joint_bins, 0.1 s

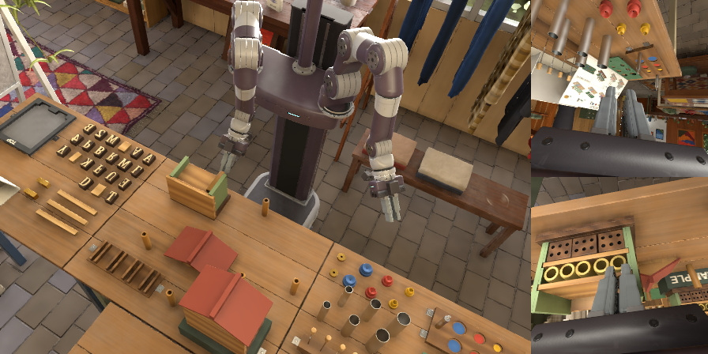R joints -31 26 60 107 23 -50 8, 372 -79 131, 62 2 -79, -4 100 -1, 8. L joints 49 7 47 111 0 -35 0, 348 525 281, 50 58 -65, -76 65 1, 14. Torso joints 835. Base. Camera 1163 461 1352, -55 -26 -80, -50 87 6

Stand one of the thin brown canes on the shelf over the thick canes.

130 129 127 126 127 130 126 25 128 128 128 128 128 128 128 37 128 128 128 128
